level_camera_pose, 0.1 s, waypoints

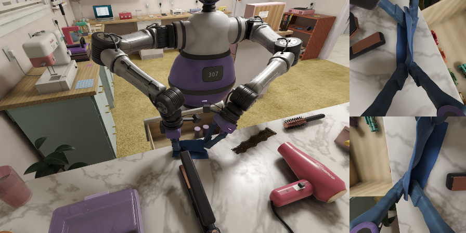R -9 491 456, 7 99 8, -4 8 -100, 2. L 105 482 453, -54 81 -20, -18 12 98, 1. Camera 694, -2 61 79, 100 3 0
R498623364507599508496508400002 L526621363446581480482512598001

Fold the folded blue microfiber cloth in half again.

R498625362502598521496521402000 L526619361443579479478510597003
